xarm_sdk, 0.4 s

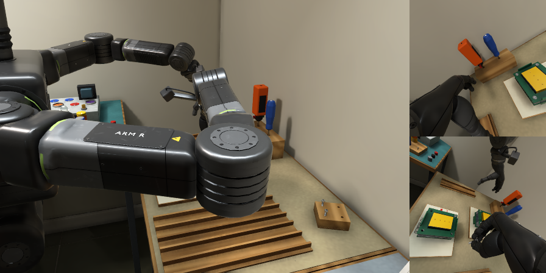R 455 -43 151, 0 -1 -100, 55 83 0, 2, tips 15 37 124, 21 53 126, 4 55 125, -12 49 122, -28 51 109. L 598 218 142, -1 -1 -100, -100 0 1, 96, tips 15 21 119, 21 -113 120, 3 -99 125, -13 -114 118, -28 -111 97. Base. Camera 113 -714 529, 40 81 -42, 90 -44 0
right.set_servo_cartesian([455.1, -42.8, 150.6, -179.8, 0.3, 146.5])
right.set_gripper_position(19)
right.move_thumb(15.2, 37.0, 124.2)
right.move_index(21.0, 52.8, 125.6)
right.move_middle(4.1, 55.4, 125.3)
right.move_ring(-12.4, 48.6, 121.9)
right.move_little(-27.7, 50.9, 108.8)
left.set_servo_cartesian([598.2, 217.9, 142.1, 179.7, -0.4, -90.2])
left.set_gripper_position(850)
left.move_thumb(15.1, 21.2, 118.6)
left.move_index(21.4, -112.7, 119.9)
left.move_middle(3.5, -98.7, 125.3)
left.move_ring(-12.6, -113.7, 117.9)
left.move_little(-28.2, -111.4, 97.1)
base.move(0.0, 0.0, 0.0)

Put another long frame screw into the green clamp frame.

right.set_servo_cartesian([397.4, 11.4, 150.3, -179.8, -0.1, 165.4])
right.set_gripper_position(6)
right.move_thumb(15.2, 37.9, 124.4)
right.move_index(21.0, 52.6, 125.5)
right.move_middle(4.2, 54.7, 125.3)
right.move_ring(-12.4, 48.8, 121.9)
right.move_little(-27.6, 50.9, 108.8)
left.set_servo_cartesian([598.2, 217.9, 142.3, 179.7, -0.4, -90.2])
left.move_thumb(15.2, 21.6, 118.6)
left.move_middle(3.6, -98.5, 125.2)
left.move_ring(-12.6, -113.8, 117.9)
left.move_little(-28.8, -112.3, 96.5)
